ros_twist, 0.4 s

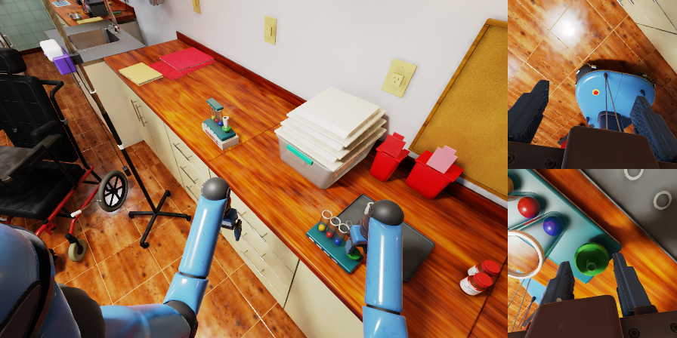R 543 -197 80, 7 2 -100, 30 -96 0, 46. L 478 237 81, 0 0 -100, 0 -100 0, 94. Base. Camera 107 22 829, 66 19 -73, 28 -96 0

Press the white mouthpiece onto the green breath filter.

right_twist: {linear: {x: 0.093, y: -0.083, z: 0.120}, angular: {x: 0.00, y: -0.20, z: -0.25}}
right_gripper: {position: 0.046}
left_twist: {linear: {x: 0.000, y: 0.000, z: 0.000}, angular: {x: 0.00, y: 0.00, z: 0.00}}
left_gripper: {position: 0.094}
cmd_vel: {linear: {x: 0.000, y: 0.000}, angular: {z: 0.000}}
